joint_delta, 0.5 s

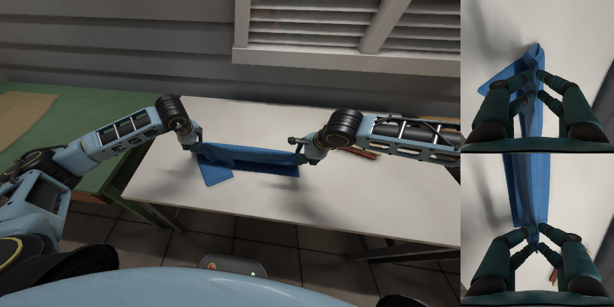R joints 112 53 -123 116 74 -61 67, 509 -209 129, 38 0 -93, 93 -1 38, 0, tips 18 -8 131, 19 8 133, -19 7 132, -19 -10 131. L joints 56 52 -59 116 -126 89 55, 512 202 131, 39 0 -92, 92 0 39, 0, tips 18 5 131, 19 -11 132, -19 -10 129, -19 7 129. Torso joints 686. Base. Head 8 52. Camera 128 10 579, 61 9 -79, 14 -99 0

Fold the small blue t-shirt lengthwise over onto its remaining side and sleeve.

R438566471635261501658499t500526484i500459469m500462470r500537474 L404582467633366418595500t500474483i500539472m500532478r500468478 T497 B500500500
